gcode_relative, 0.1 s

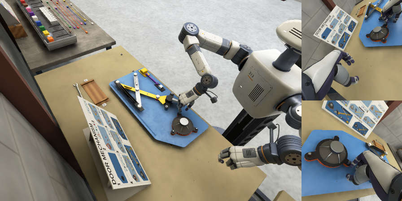R 462 -54 56, 1 0 -100, 100 1 1, 13, tips 15 26 124, 15 64 125, 7 44 74, -10 40 66, -22 39 59. L 421 299 162, 0 -1 -100, -91 42 0, 47, tips 15 -16 124, 24 -78 125, 6 -78 125, -10 -41 66, -21 -39 60. Base. Camera 837 440 826, -21 -60 -77, -97 25 6

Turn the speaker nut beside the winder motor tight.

T1 G91 G1 X-0.6 Y1.1 Z0.3 A0.0 B0.0 C0.0 S12.7
T1 M100 (index) -0.1 2.7 0.1
T2 G91 G1 X0.0 Y0.0 Z0.0 A0.0 B0.0 C0.0 S46.3
